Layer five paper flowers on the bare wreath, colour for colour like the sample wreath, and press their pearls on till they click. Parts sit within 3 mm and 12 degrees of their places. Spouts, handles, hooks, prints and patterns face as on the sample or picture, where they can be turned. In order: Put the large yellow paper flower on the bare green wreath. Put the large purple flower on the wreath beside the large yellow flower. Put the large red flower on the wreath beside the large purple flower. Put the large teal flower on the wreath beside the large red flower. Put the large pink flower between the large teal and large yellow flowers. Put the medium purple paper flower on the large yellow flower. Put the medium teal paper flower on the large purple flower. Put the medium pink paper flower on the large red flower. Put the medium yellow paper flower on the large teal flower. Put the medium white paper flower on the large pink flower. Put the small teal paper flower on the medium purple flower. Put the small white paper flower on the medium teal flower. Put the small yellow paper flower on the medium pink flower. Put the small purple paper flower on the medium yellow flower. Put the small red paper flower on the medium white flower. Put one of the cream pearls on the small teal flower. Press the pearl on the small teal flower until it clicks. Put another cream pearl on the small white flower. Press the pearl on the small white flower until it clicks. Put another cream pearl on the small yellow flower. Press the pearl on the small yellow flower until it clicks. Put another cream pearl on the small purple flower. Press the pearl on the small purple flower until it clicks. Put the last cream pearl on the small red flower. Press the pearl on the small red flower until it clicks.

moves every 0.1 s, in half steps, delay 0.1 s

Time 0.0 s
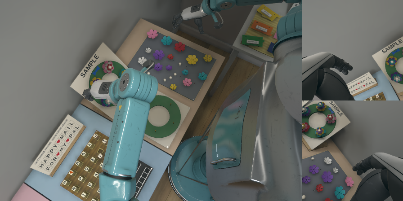C569 R539720413500600500404500527096t515488623i521606624m504606625e632656399 L469673316500600500596500473096t515512623i521394624m504394625e484638237

hold
B497496500
B490485501
B481472502
B474463503
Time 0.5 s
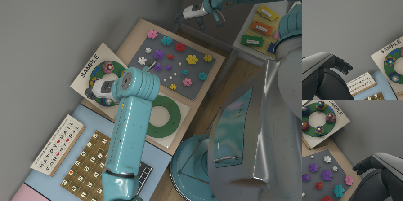C569 R543720417501600501404500527096t515488623i521606624m504606625e638656404 L473674320500600500596500473096t515512623i521394624m504394625e490638241

B472459503
B474462503
B480471502
B489485501
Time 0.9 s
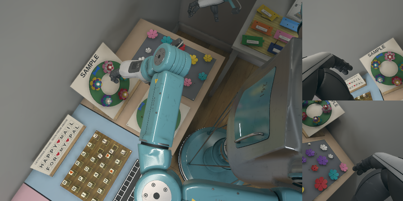C569 R559720430500600500404500526096t515488623i521606624m504606625e652656417 L490673333500600500596500474096t515512623i521394624m504394625e506638253

hold
hold
hold
hold
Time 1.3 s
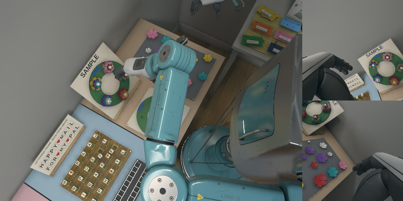C569 R559720430500600500404500526096t515488623i521606624m504606625e653656417 L490673332500600500597500474096t515512623i521394624m504394625e507638254

hold
hold
hold
hold
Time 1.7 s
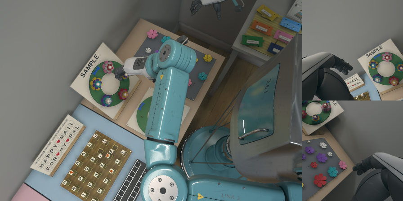C569 R559720430500600500404500526096t515488623i521606624m504606625e653656417 L490673333500600500596500474096t515512623i521394624m504394625e507638254

hold
hold
R500504500 L500504500e501510503
R500514500e502528492 L498516499e504540506
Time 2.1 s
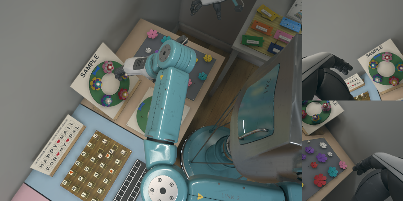C569 R559720431500600500404500526096t515488623i521606624m504606625e653656417 L490674333500600500596500474096t515512623i521394624m504394625e507638254

R500530500e503552486 L500530500e504568509
R500544500e501566485 L500544500e506584510
R500554500e498568486 L500554500e506590510
R498554499e497566487 L500556500e506588510
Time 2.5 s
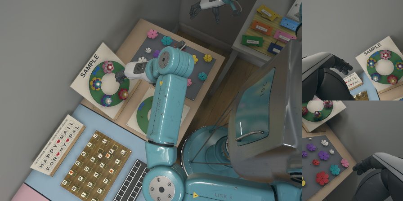C569 R559728431500600500404500526096t515488623i521606624m504606625e653665415 L490681333500600500596500474096t515512623i521394624m504394625e508650255

R500550500e498560490 L500552500e506580510
R500546500e498556490 L500548500e504572509
R500546500e498554490 L500546500e504568509
R500540500e499550493 L500540500e503564511
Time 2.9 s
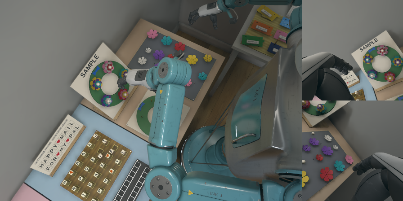C569 R559740431500600500404500526096t515488623i521606624m504606625e653681412 L490693333500600500596500474096t515512623i521394624m504394625e509671258

R500540500e499550493 L500540500e504566513
R500542500e498552490 L500542500e506570514
R500536500e498550490 L500534500e507568517
R500520500e499540493 L500518500e508554520
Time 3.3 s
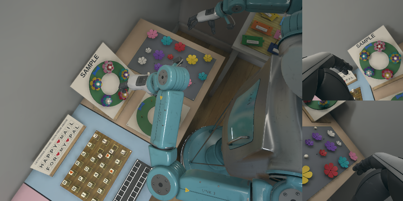C569 R559748431500600500404500526096t515488623i521606624m504606625e653691410 L490701333500600500596500474096t515512623i521394624m504394625e510685261

Re500522496 Le506532514
R500500500
hold
hold
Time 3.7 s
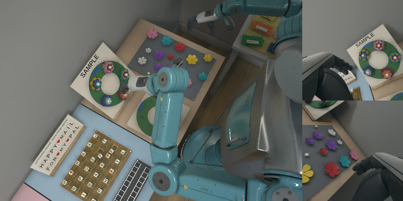C569 R559748431500600500404500526096t515488623i521606624m504606625e653694410 L490701333500600500596500474096t515512623i521394624m504394625e511689262

hold
Rm500499500 L500502500
Ri498500500m500488501
Ri496500500m500457488
R500500500i495500500m501443464
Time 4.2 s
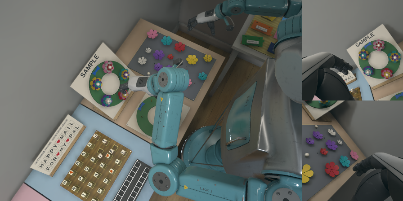C569 R559749431500600500404500526096t515488623i520606624m504597626e653694410 L490702333500600500596500474096t515512623i521394624m504394625e511689262

Rm502458455
Ri498500500m502482467
hold
Rm500498493
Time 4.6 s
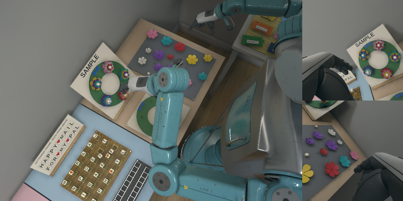C569 R559748431500600500404500526072t515488623i516605624m506544579e653694410 L490702333500600500596500474096t515512623i521394624m504394625e511689262

Rm500499495
R499502497t500505501i500495501 L499500497
R497504492500498500500t500510501i500490501 L498500490e496496487
R494508486500496500500t500512501i500488501 L494500477e490490472
